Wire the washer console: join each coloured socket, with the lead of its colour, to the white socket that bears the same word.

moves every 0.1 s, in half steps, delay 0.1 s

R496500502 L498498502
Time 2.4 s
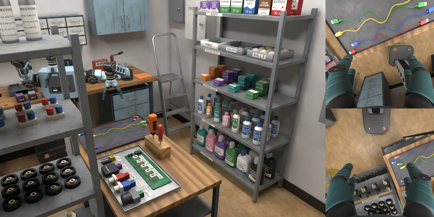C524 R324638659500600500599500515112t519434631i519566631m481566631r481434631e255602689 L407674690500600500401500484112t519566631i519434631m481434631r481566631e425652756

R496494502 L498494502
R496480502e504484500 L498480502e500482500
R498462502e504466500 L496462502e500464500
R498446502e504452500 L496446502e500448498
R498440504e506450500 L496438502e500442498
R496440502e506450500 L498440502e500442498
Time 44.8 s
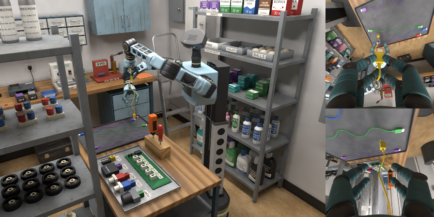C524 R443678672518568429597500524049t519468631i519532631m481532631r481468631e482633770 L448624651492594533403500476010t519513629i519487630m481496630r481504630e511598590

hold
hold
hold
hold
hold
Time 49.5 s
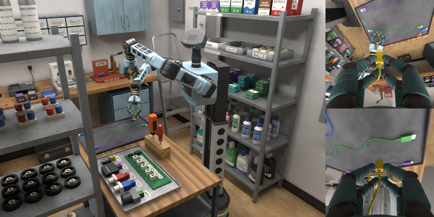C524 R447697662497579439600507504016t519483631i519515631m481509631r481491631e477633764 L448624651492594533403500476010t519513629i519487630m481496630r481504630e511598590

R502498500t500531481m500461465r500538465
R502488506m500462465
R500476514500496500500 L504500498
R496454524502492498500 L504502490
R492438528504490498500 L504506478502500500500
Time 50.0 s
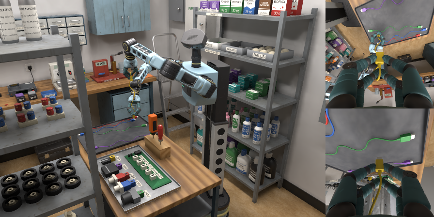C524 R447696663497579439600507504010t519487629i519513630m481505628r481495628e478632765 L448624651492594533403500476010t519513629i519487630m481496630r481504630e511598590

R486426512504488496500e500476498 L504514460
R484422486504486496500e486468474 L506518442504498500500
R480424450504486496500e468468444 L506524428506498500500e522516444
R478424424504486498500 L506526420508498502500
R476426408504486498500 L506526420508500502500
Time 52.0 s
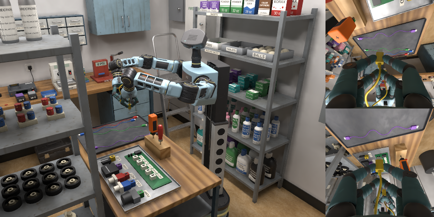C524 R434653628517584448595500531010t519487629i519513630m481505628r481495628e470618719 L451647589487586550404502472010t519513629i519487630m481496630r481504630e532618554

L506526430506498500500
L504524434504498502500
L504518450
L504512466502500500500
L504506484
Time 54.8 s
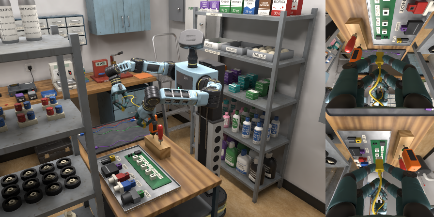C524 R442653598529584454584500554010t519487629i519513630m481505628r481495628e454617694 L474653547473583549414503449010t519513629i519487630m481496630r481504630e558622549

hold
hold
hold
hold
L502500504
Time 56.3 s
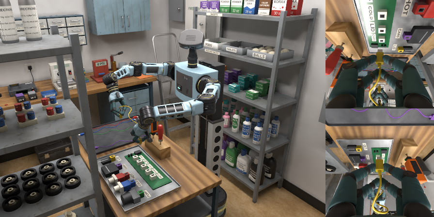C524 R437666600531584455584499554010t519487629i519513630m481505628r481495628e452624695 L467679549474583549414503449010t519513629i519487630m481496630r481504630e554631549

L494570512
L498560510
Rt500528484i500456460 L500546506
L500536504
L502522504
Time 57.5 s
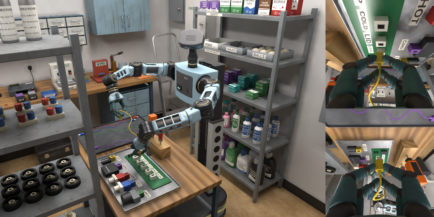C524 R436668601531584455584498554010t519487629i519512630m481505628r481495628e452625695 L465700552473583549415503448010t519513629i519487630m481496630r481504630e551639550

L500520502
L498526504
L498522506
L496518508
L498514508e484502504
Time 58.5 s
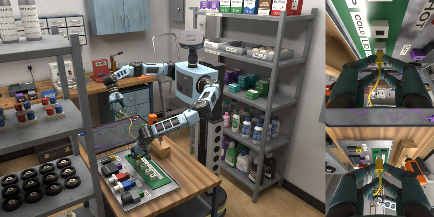C524 R436668601530584455584499554010t519487629i519512630m481505628r481495628e452625695 L464707553473583548415502448010t518512629i519487630m481496630r481504630e549641551

L500508504
L500512504
L500518506
L500522506
L500522506
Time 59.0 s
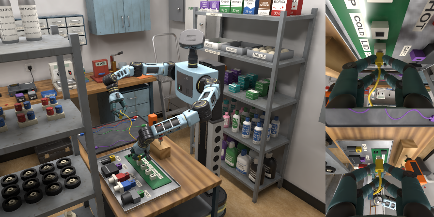C524 R437668601530584455584499554010t519487629i519512630m481505628r481495628e452625695 L464708553473583548415502448010t518512629i519487630m481496630r481504630e549641551

L500522506
L498520506
hold
hold
L502504504
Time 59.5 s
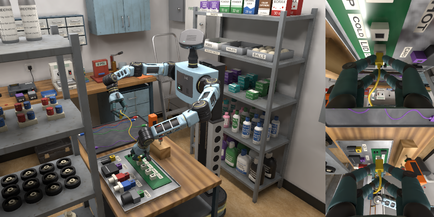C524 R437668601531584455584499554010t519487629i519512630m481505628r481495628e452625695 L464709553473584548415502448010t518512629i519486630m481496630r481504630e548642552

L502496502
L502492502
R502498502 L502490502
hold
hold
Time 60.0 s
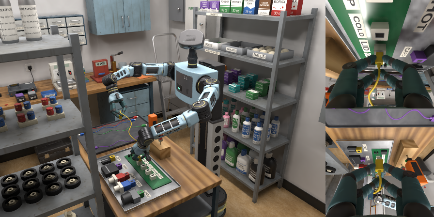C524 R436668600531584455584498554010t519487629i519512630m481505628r481495628e452625695 L464708553474583549415503448010t518512629i519486631m481496630r481504630e549642551

L502492502500500500500
Rt500528485i500456459
hold
L502494502
L502506504
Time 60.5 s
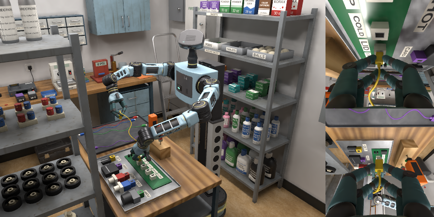C524 R436668600531584455584498554010t519486630i519512629m481505628r481495628e452625695 L464708553474583549415504448010t519512629i519486631m481496630r481504630e549642551

Rt500530483i500457460 L502520504
L502522504
L502518504
L502510502
L502504502t500477487i500537475m500534473r500466473
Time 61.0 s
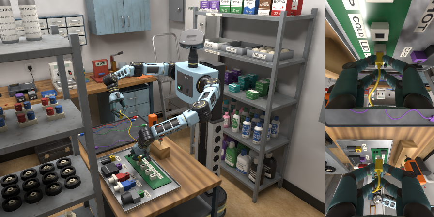C524 R437667601530584455584499554010t519486630i519511629m481505628r481495628e452625695 L464709553473583548415503448010t518512629i519486631m481496630r481504630e548642552

L502500502t500492497i500514494m500513493r500487493
L502498502t500501500i500499500m500499500r500501500
Lt500503500i500497500m500497500r500503500
Lt500505500i500496500m500495500r500505500
Lt500513501i500491500m500484500r500516500
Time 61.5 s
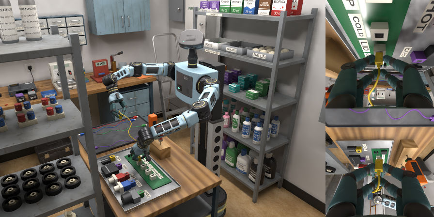C524 R436668600531584455584498554010t519486630i519511629m481505628r481495628e452625695 L464709552474583549415503448015t518514629i519483631m481493630r481507630e548642551

L504498502t500512502i500491500
L504494500t500506502i500495500m500487501r500513501
L506488496i500499500
L510474488
L514460480
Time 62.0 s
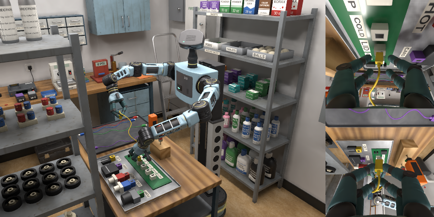C524 R436668600531584455584498554010t519486630i519511629m481505628r481495628e452625695 L465708552474583549415503448034t518525631i519475631m481477631r481523631e549642551

L520444470
L524432464
L526418460
L528408460
L528398462
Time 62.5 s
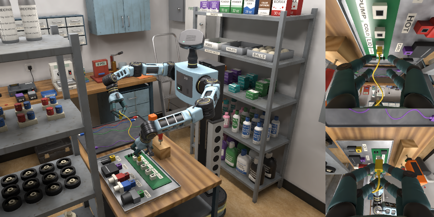C524 R436668600531584455584498554010t519486630i519511629m481505628r481495628e452625695 L469693544473583549415503448033t518524631i519476631m481476631r481524631e553637550

L528392464
L524386470
L522384476
Ri500457461 L516386484
L512394492e480456510
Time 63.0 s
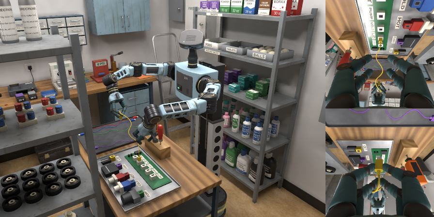C524 R436668600531584455584498554010t519486630i519511629m481505628r481495628e452625695 L475669536473583548415503448033t518524631i519476631m481476631r481524631e555629549

L506416498
L504440502
L502466504
hold
hold
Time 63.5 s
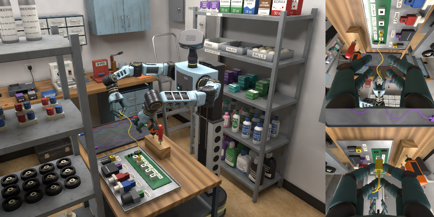C524 R436668601531584455584498554010t519486630i519511629m481505628r481495628e452625695 L476654534473583549415503448033t518524631i519476631m481476631r481524631e553622550

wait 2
R500498506
R498498510 B500500502
R498498512 B500501504
R496498514500502500500 B500502505
R494498516500504500500 B500502506
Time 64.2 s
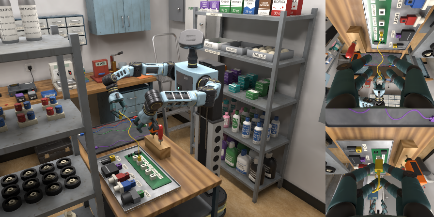C524 R436668601531584455584498555010t519486630i519511629m481505628r481495628e452625695 L476654534473583549415503448033t518524631i519476631m481476631r481524631e554622550

R490500522 B500502507
R488500526500504500500 B500502508
R486498530500504500500 B499502510
R486498532500506500500 B499503511
R484498536500506500500 B500503512
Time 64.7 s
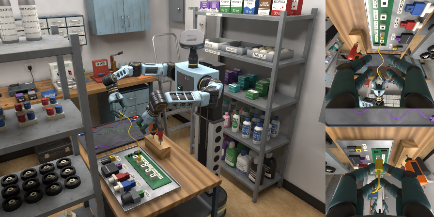C524 R436668600531584455584498554010t519486630i519511629m481505628r481495628e450625696 L480654531472583548416503446033t518524631i519476631m481476631r481524631e558622549

R482498538500506498500 B500504513
R478500540500506498500 B500504515
R478500542500506500500 B499504516
R478498546500508500500 B499504517
R476498550500508500500 B499505518
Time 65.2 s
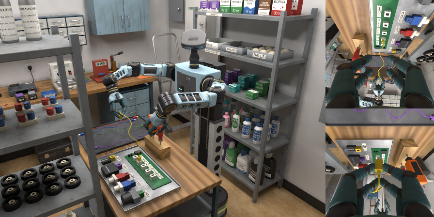C524 R437668600531584455584498555010t519486630i519511629m481505628r481495628e448625696 L489654526470583547419503442033t518524631i519476631m481476631r481524631e565622548

R474498552500508500500 B500505519
R472500552502508500500t500530482i500457462 B500505519
R470500554502510500500 B500506520
R470500558500510500500 B499506521
R470498560500510500500 B499506522
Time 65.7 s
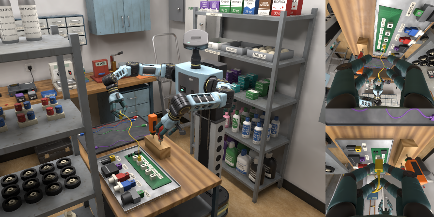C524 R437668600531584456584498555010t519486630i519511629m481505628r481495628e446625697 L502654518466583544424503435033t518524631i519476631m481476631r481524631e576622546

R470498562500510500500 B499506523
R468498564500510500500 B499506523
R466500562500510500500e498500550 B499506523
R464500564500510500500e500496552 B500506524
R464500564500512500500 B500506525
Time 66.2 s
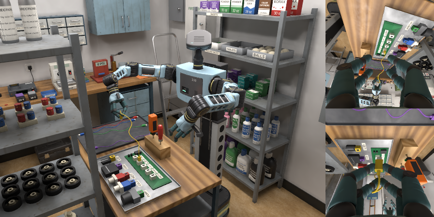C524 R437668600531584455584498555010t519486630i519511629m481505628r481495628e445625697 L518654512463583541429503429033t518524631i519476631m481476631r481524631e589622546

R464498566500512500500 B499507525
R464498568502512500500 B499507525
R466498568502510500500 B499507525
R464498566500510500500 B499506525
R462500566500512500500 B499507525
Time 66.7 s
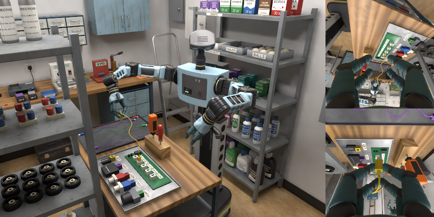C524 R437668599531584455583498555010t519486630i519511629m481505628r481495628e445625697 L536654506459583537436503423033t518524631i519476631m481476631r481524631e603622546

R462500568500512500500 B499507525
R464500568502512500500 B499507525
R466498566502510500500 B499506524
R466498566500512500500 B500506524
R464500564500512500500 B500506524
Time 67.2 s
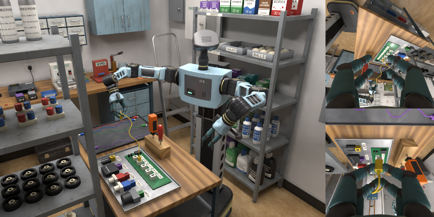C524 R437668599531584456583498555010t519486630i519511629m481505628r481495628e446627696 L554654501456583533444503417033t518524631i519476631m481476631r481524631e617622548

R464500564500512500500 B499506524
R466500560500510500500 B499506523
R468498560500510500500 B499506523
R470498558500510500500 B499506522
R470500556502510500500 B499506521
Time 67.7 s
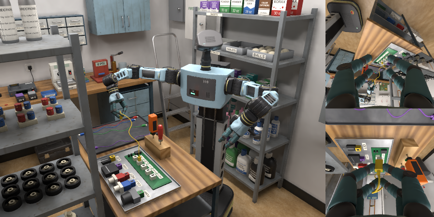C524 R437668599531584455583499555010t519486630i519511629m481505628r481495628e448630695 L569654499453583530451503413033t518524631i519476631m481476631r481524631e630622551

R470500556502508500500 B500506520
R470500552500508500500 B500505520
R472500550500508500500 B500505519
R474498548500508500500 B499505518
R476498546500508500500 B499505517
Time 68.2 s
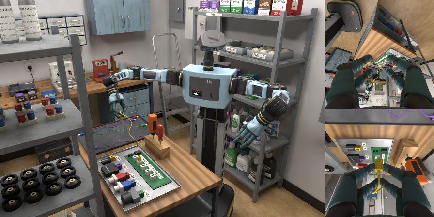C524 R437668599532584455583498556010t519486630i519511629m481505628r481495628e451632693 L586654498451583526458503409033t518524631i519476631m481476631r481524631e641622554

R478498544500508500500 B499504516
R480500540500508500500 B500504514
R480500536502506500500 B500503513
R480500534502506500500 B500503512
R482498530500506500500 B500503512
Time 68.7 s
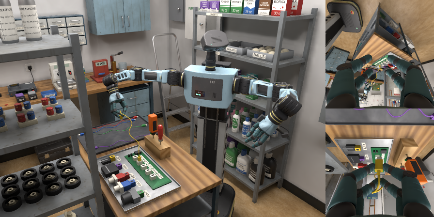C524 R437668599532584455583498555010t519486630i519511629m481505628r481495628e453633692 L598654498449583523464503407033t518524631i519476631m481476631r481524631e649622557

R486498530i500457463 B500503510
R490498524500504500500 B499502509
R490498522 B499502507
R492498518500504500500 B500502506
R494498514 B500501505
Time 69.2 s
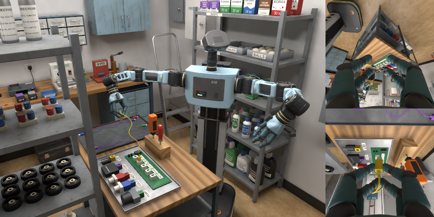C524 R437668599532584456583498555010t519486630i519511629m481505628r481495628e455634691 L605654498449583521467503406033t518524631i519476631m481476631r481524631e654622559

R496500508 B500501504
R496500508
hold
hold
hold
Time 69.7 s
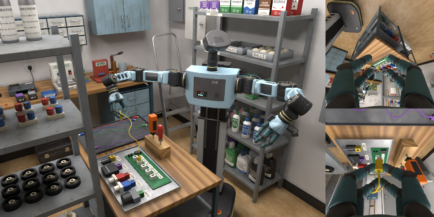C524 R437668599532584456583498555010t519486630i519511629m481505628r481495628e456634691 L607654498448583520468503405033t518524631i519476631m481476631r481524631e656622560

hold
hold
R498502490
R492508474
R482518448
R474526426500498502500
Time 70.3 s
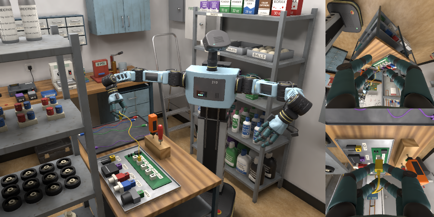C524 R436668598532584456583498555010t519486630i519511629m481505628r481495628e455634689 L607654498448583520468503405033t518524631i519476631m481476631r481524631e656622560

R468532410
R466536400498498504500
R466538398
R468540402498500504500
R476546416498500504500
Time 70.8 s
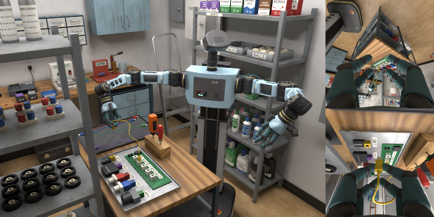C524 R429676578532584456582498557010t519486630i519511629m481505628r481495628e451632668 L607654498449583520468503405033t518524631i519476631m481476631r481524631e656622560

R484556432
R494564454
R502568472
R506566486
R506560494
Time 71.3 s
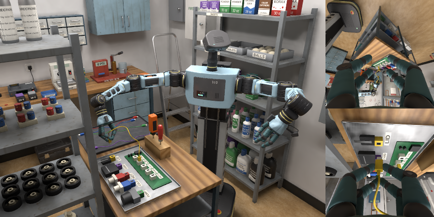C524 R425689563532584456582499557010t519486630i519511629m481505628r481495628e452635651 L607654498449583520468503405033t518524631i519476631m481476631r481524631e656622560

R504550500
R502538502
R502524502
R502512502
R502504502
